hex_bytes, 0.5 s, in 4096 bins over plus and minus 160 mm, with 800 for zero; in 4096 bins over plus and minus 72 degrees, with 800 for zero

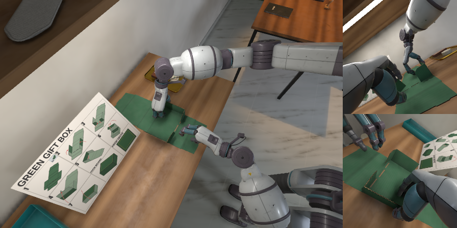R -65 807 490, 12 97 20, -48 23 -85, 41, tips 21 19 153, 30 78 151, 6 84 151. L 59 766 318, -59 74 31, 66 67 -34, 44, tips 21 -26 153, 30 -90 155, 6 -90 154. Base. Camera 830, -3 87 50, 100 3 0

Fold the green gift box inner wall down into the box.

8008008008008008009B3800800800800800800800800800B20A887417B08027F8A17800800800800800800800800800800800800
